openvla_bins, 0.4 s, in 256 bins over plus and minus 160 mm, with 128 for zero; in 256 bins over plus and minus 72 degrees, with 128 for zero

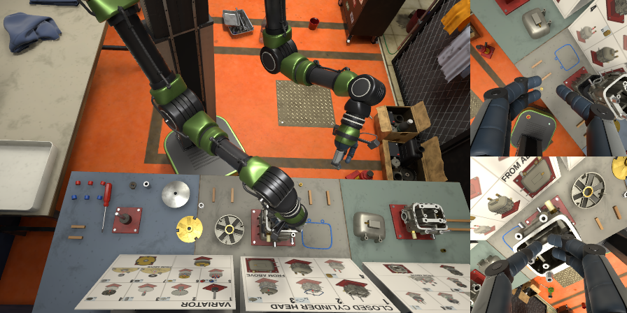R 144 200 823, -3 42 91, -85 -49 20, 10, tips 0 -18 146, 12 7 143, -12 12 144. L 338 16 851, 14 67 73, -67 61 -43, 21, tips 0 20 146, 12 -18 146, -12 -18 146. Base. Camera 1080, 4 -41 -91

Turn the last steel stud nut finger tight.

127 126 130 131 100 68 77 128 128 128 128 135 128 128 132 129 128 128 128 128 128 128 42 128 128 128 128 128 128 128 128 128 128 128 128
